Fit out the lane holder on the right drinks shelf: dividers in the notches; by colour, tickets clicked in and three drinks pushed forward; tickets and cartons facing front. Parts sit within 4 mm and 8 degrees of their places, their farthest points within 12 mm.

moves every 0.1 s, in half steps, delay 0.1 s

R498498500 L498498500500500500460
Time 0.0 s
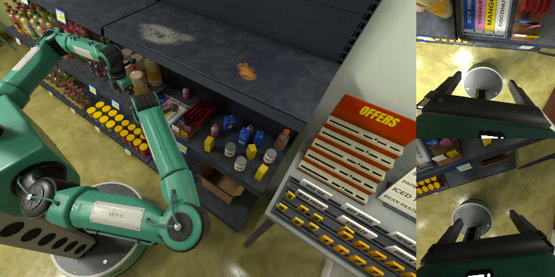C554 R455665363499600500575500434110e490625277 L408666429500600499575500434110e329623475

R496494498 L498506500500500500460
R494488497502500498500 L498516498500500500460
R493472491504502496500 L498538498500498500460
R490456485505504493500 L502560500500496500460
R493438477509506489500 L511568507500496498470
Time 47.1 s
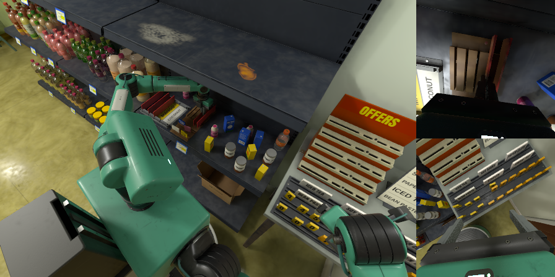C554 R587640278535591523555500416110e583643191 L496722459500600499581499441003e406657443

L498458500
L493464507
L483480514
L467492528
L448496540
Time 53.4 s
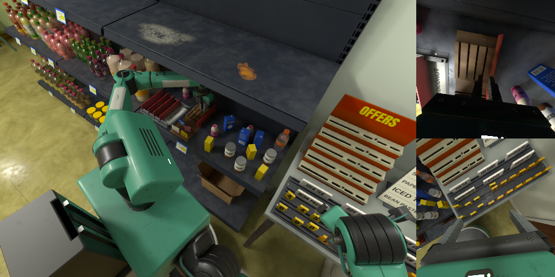C554 R587640278535591523555500416110e583643191 L499713456499600499581500441014e409654443

hold
L500500500
hold
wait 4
L496498500
hold
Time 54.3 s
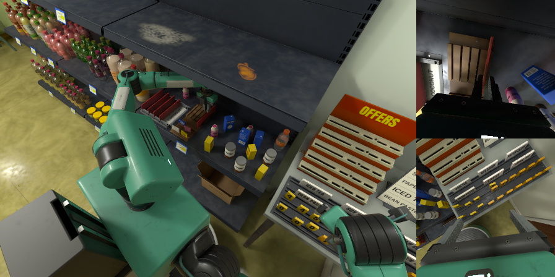C554 R587640278535591523555500416110e583643191 L501713456500600499581500441014e410654444

hold
hold
L498508498
L498520498
L498538500
L500550500
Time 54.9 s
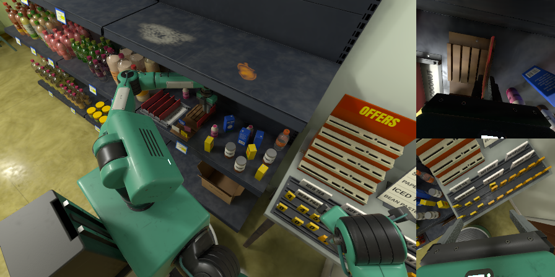C554 R587640278535591523555500416110e583643191 L501716456500600499581500441014e410656443

L500544500
L498526500
L498510498
hold
hold
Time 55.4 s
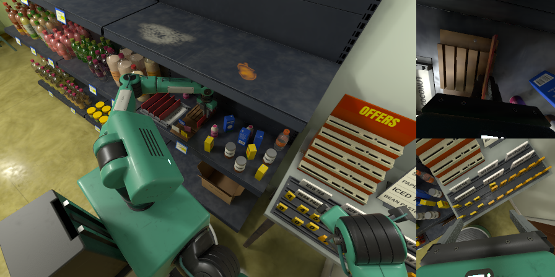C554 R587640278535591523555500416110e583643191 L501724456500600499581500441014e410659443

L500498500500500500486
hold
hold
hold
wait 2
L498490498
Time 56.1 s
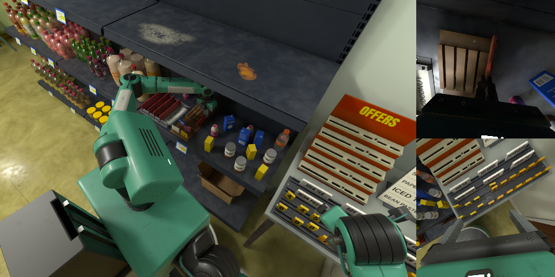C554 R587640278535591523555500416110e583643191 L501724456500600499581500441003e410659443

L498480498
L498458500
L496442500e496476500
L490440499e492470501
L478446500
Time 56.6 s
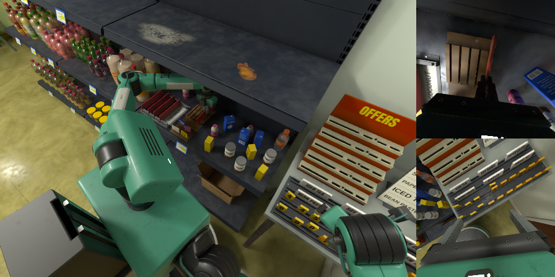C554 R587640278535591523555500416110e583643191 L500713456500600499581500441003e409654443

L458464502
L438480505
L412494505
L394498507
L388500510
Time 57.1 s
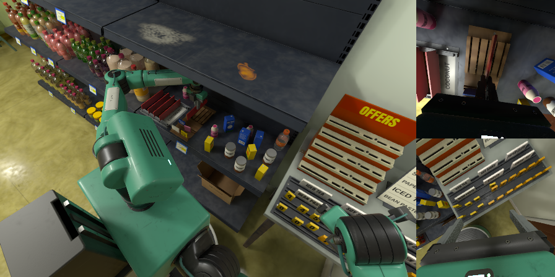C554 R587640278535591523555500416110e584643191 L482708457500600499581500441003e391653440

L390500510
L404504506
L422512504
L448528504
L468540501
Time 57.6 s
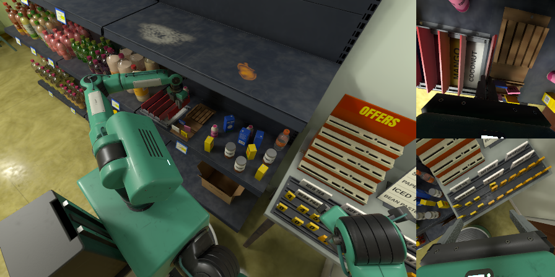C554 R587640278535591523555500416110e584643191 L458713459500600499581500441003e371654432

L486534501
L494520499
L500508498
hold
hold
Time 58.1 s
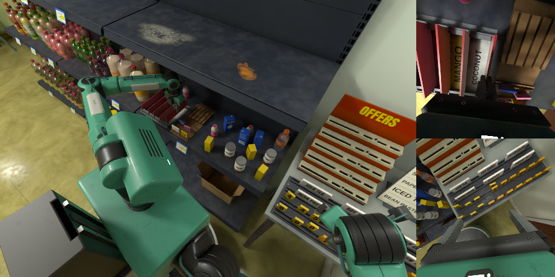C554 R587640278535591523555500416110e584643191 L457717459500600499581500441003e370655431

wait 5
L500502498498500500500e504494504
L500506498496500502500
L500506500496500502500
L500508498496500502500
L500512498496500502500
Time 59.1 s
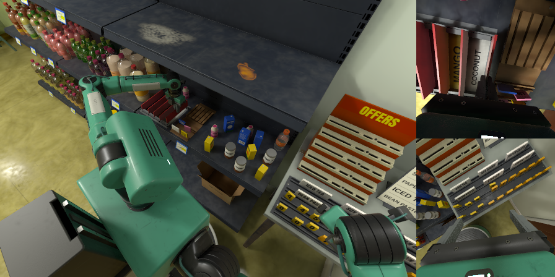C554 R587640278535591523555500416110e583643191 L457719459498600496581499441003e371654432

L498514500496500502500
L500512502
L502508502500500500500
L500510500504500498500
L500516498506500495500
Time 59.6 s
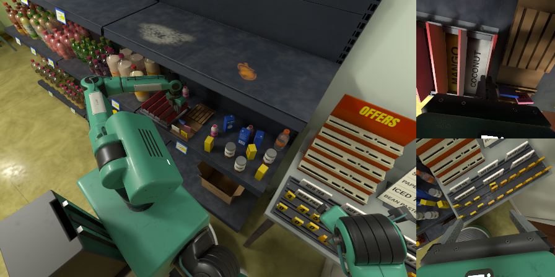C554 R587640278535591523555500416110e583643191 L457722459498600497581499442003e372655432

L498524498504500498500
L498526498502500498500
L500520498
hold
hold
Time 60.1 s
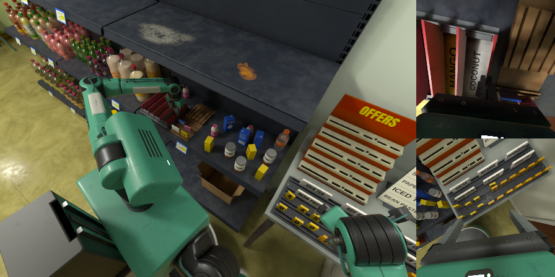C554 R587640278535591523555500416110e583643191 L457724459500600499581500442003e371655432

hold
L500506498
L500500498500500500511
hold
hold
L498496498
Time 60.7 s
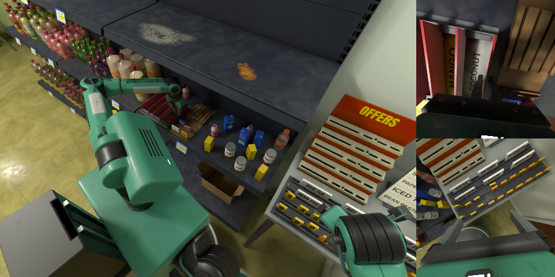C554 R587640278535591523555500416110e584643191 L458725459499600499581500442014e371655432

L498494498
L498488498
L500478500
L500464500
L500454498500500500503
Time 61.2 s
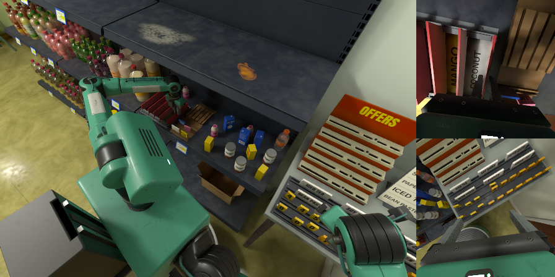C554 R587640278535591523555500416110e583643191 L457719459500600499581500442014e370655431

L498462496500496500500
L498476498500490500500
L498488496500478500500
L497496492500462500500
L495500487500446500500
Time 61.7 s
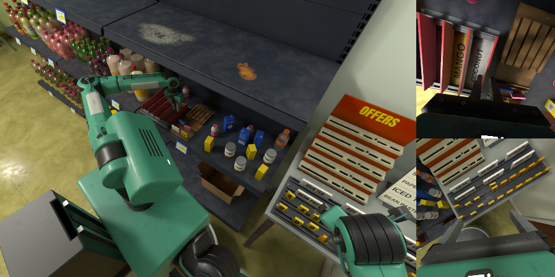C554 R587640278535591523555500416110e583643191 L457715458500600499590500456017e369654431

L494498485500432500500
L494498485500424500500e494494499
L494500485500420500500
L494498483500418500500
L494498483500418500500
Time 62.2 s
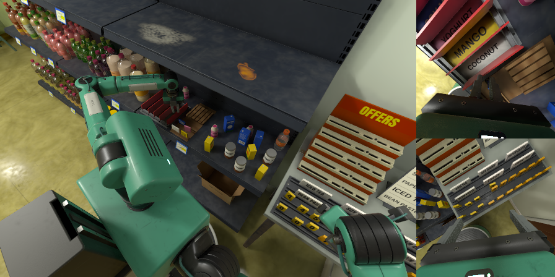C554 R587640278535591523555500416110e583643191 L456715453500600499595500532017e367653429

L494498485502420500500
L494500485500424500500
L495498487500434500500
L495498490500448500500
L495498492500468500500
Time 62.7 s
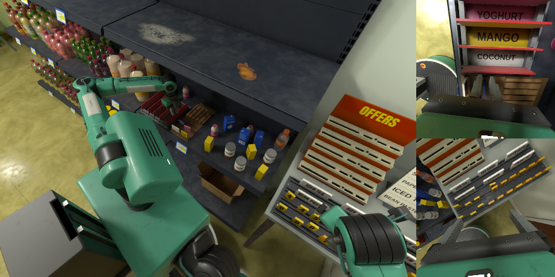C554 R587640278535591523555500416110e583643191 L455715450500600499563501578017e365654428

L498500496500482500500
hold
hold
hold
L507498491
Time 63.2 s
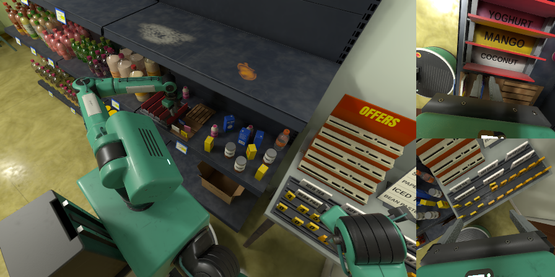C554 R587640278535591523555500416110e583643191 L454715450500600499557501582017e365654428

L518498484
L537498472500504500500e528496519
L548498463e541496524
L543504467502504500500
L530514477
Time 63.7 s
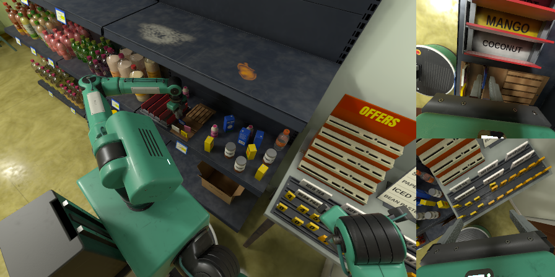C554 R587640278535591523555500416110e583643191 L465716443500600500559500581017e373654433

L513530489
L504546496
L498542500
L498528500
L500512498
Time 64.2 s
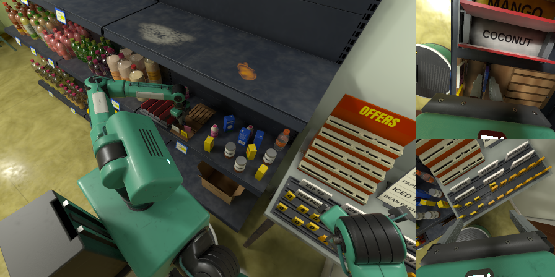C554 R587640278535591523555500416110e583643191 L466725442500600500559500581017e375656434

hold
hold
L498498500500500500483
hold
hold
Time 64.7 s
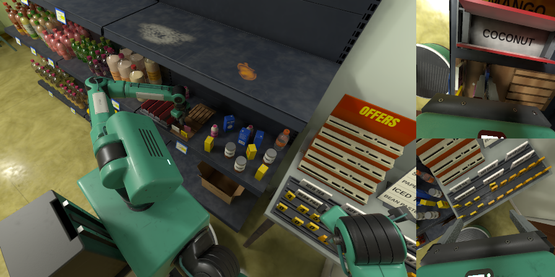C554 R587640278535591523555500416110e583643191 L466725442500600500559500581005e375656434

hold
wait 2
L500490498
L500476498
L498454500
L496436500
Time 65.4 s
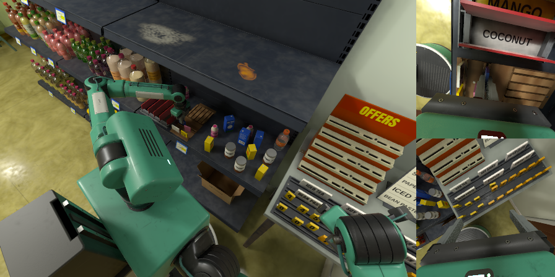C554 R587640278535591523555500416110e583643191 L466720442500600500559500581005e374655433

L486432503
L473440509
L450462517
L426482526
L405492536
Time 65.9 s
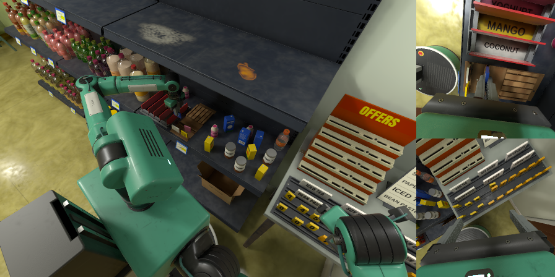C554 R587640278535591523555500416110e583643191 L456708446500600500559500581005e365653428

L392498542
L384500544
L382500545500500500500
L384498544
Re502500502 L388498542e450502445
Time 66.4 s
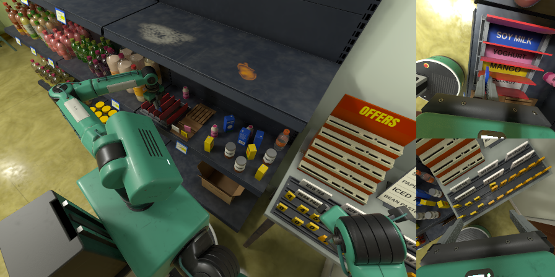C554 R587640278535591523555500416110e583643191 L422708459501600500559500581005e345651411

L401500537
L419502531
L444510520
L465520512
L485536506
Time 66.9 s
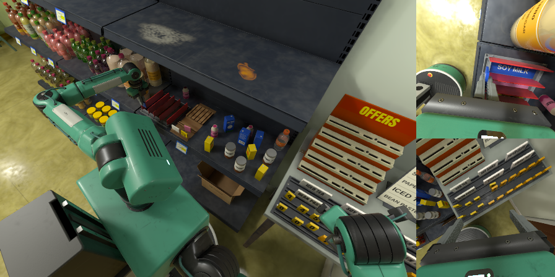C554 R587640278535591523555500416110e584643191 L406710465500600500559500581005e338651403

L496548502
L500540498
L500524498
L500510498
L500502498
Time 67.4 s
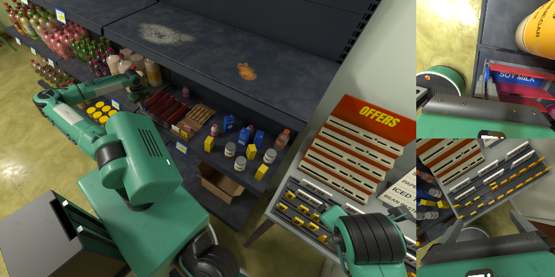C554 R587640278535591523555500416110e584643191 L405719465500600500559500581005e338651403

hold
hold
L500502498
L500508498
L500512500
L500510500
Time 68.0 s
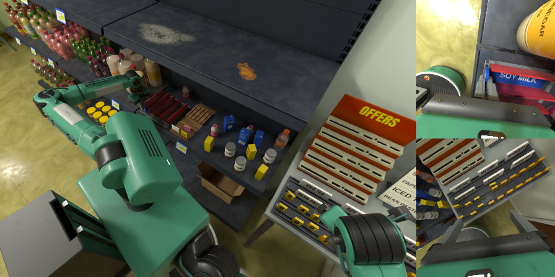C554 R587640278535591523555500416110e584643191 L405721465500600500559500581005e339651403

L500510498
L500510498
L500510498
L500512498
L500512498
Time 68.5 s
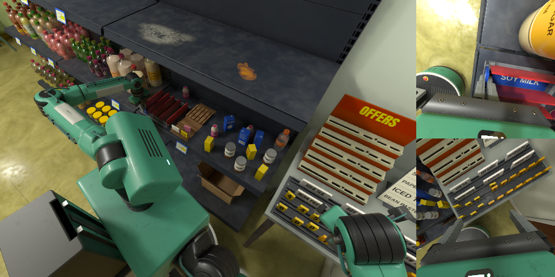C554 R587640278535591523555500416110e584643191 L405724465500600500559500581005e339651404

L500510498
hold
hold
hold
L500512500
L498520500
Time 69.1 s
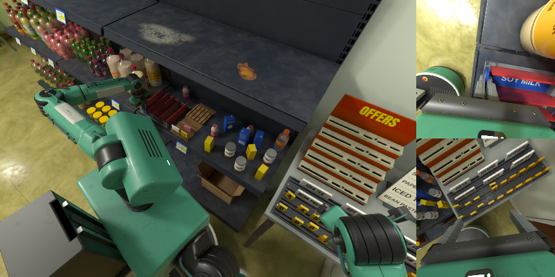C554 R587640278535591523555500416110e584643191 L405725465500600500559500581005e339651404

L498524500
L498528500
hold
hold
L498518500
L498508500
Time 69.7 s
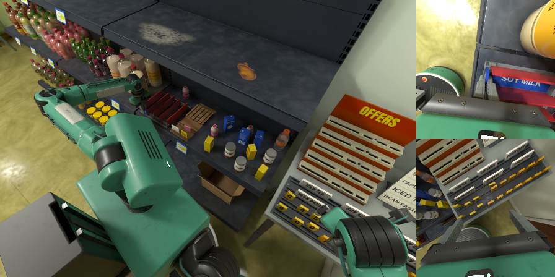C554 R587640278535591523555500416110e584643191 L405725465500600500559500581005e339651404

L498500500e498506498
L498496500e496508500
hold
hold
hold
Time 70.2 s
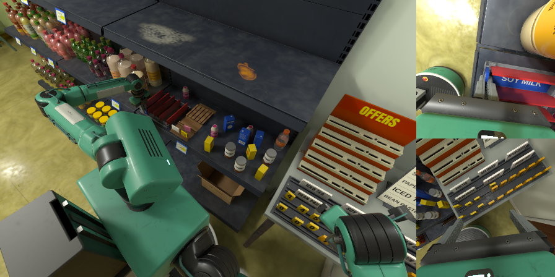C554 R587640278535591523555500416110e584643191 L406725465500600500559500581005e339652404

L500494500
L500494500500500500510
L500494500500500500509
hold
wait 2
L498490498
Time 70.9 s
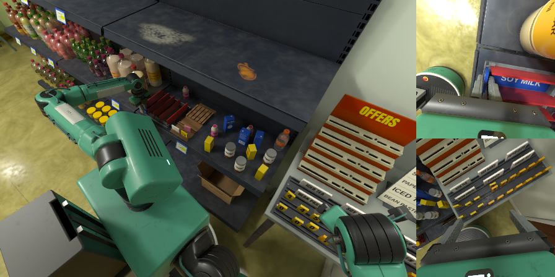C554 R587640278535591523555500416110e584643191 L405725465500600499559501581014e339652404

L498476498
L500460498
L502450496500500500503
L511460491
L524478481
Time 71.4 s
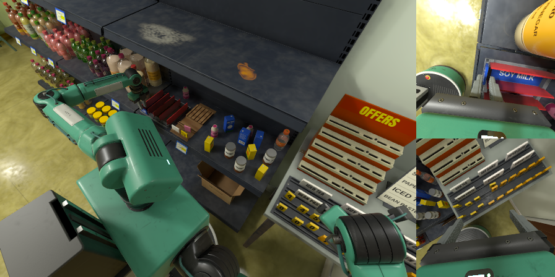C554 R587640278535591523555500416110e584643191 L407715464500600500559500581017e338652403

L547492467500498500500
L567496451
L586498439
L599498429
L603498427500498500500
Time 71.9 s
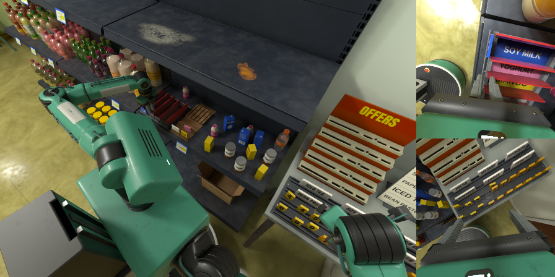C554 R587640278535591523555500416110e584643191 L426715451500600500558500581017e344652410

L603498425
L603498427
L597498431500498498500
L584498439e568502553
L565498451e559498544
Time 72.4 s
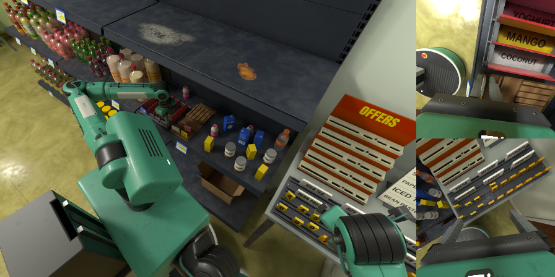C554 R587640278535591523555500416110e583643191 L454714432500600500556500583017e361653425

L543498469e541498528
L522500484e524500516
L507498493
hold
hold
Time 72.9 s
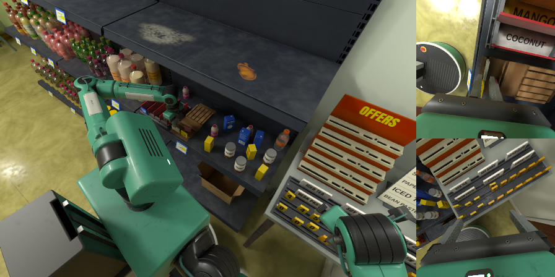C554 R587640278535591523555500416110e584643191 L459714429500600500556500583017e367653429

L500500498
hold
L507498493
L518498484
L537498472500502500500
L549500465500504500500
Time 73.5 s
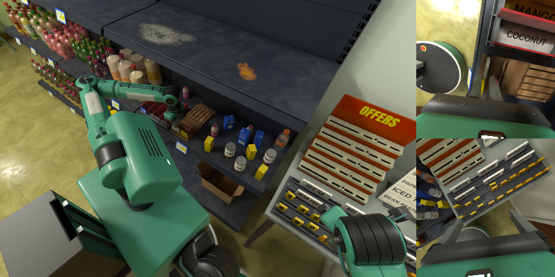C554 R587640278535591523555500416110e584643191 L463714425500600500557500582017e372653432

L543506467500504500500
L528514477
L513532489
L502546496
L498542498
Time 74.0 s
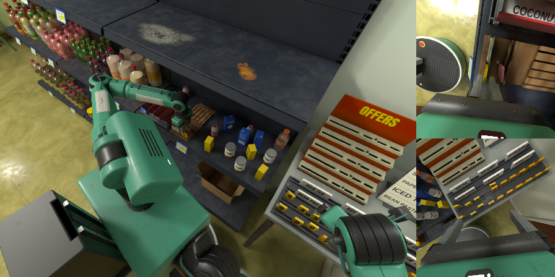C554 R587640278535591523555500416110e584643191 L470720421500600499558501581017e380656436

L498528500
L498512500
hold
hold
L500500498500502500483
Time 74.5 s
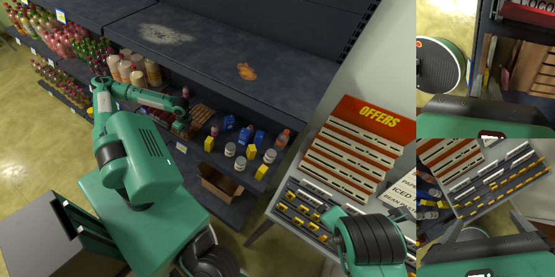C554 R587640278535591523555500416110e583643191 L470725421500600500558501581016e380657436

hold
L498498500500500500500
L498498500
hold
hold
L500490500
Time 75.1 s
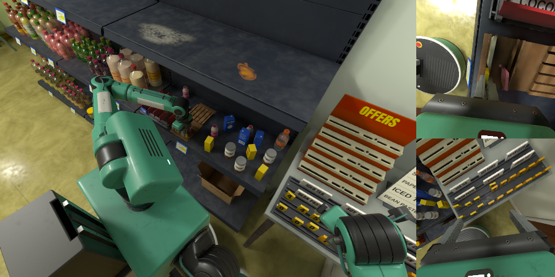C554 R587640278535591523555500416110e583643191 L470725421500600499559501581005e380657436

L500476500
L498452498
L496434500e492478499
L487432507e485474496
L474442517
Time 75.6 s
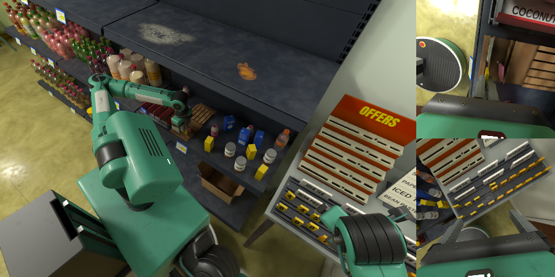C554 R587640278535591523555500416110e583643191 L469712421500600500559500581005e378653435

L451464531
L430482546
L412496558
L401500567
L395500570
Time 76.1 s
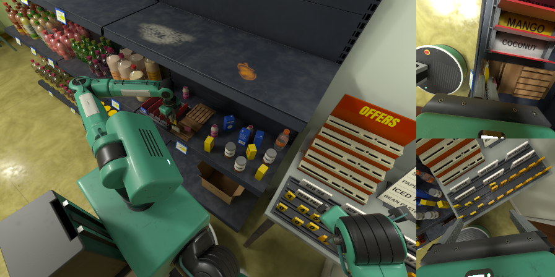C554 R587640278535591523555500416110e583643191 L447708436500600499559501581005e358652423

L397498569
L408498562
L423500550
L445508536
L466520522
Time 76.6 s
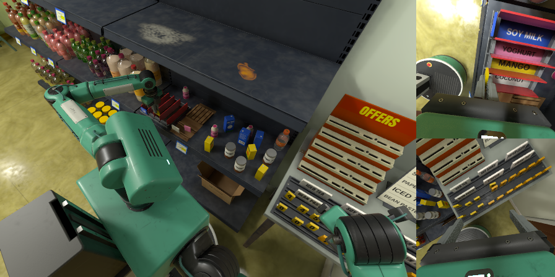C554 R587640278535591523555500416110e584643191 L428708449500600499559500581005e344652410

L483538510
L494548503
L500540498
L500526498
L500512498
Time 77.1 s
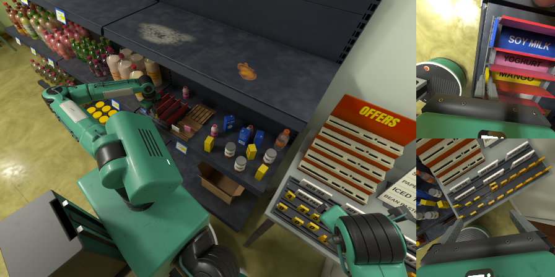C554 R587640278535591523555500416110e584643191 L425719451500600500559500581005e344651410

hold
hold
hold
L500502498
L500508498
L500512498
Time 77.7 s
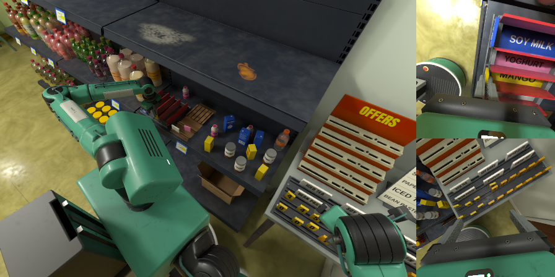C554 R587640278535591523555500416110e584643191 L426720450500600500559500581005e344651410

L500510498
L500510498
L500510500
L498512500
L498512498
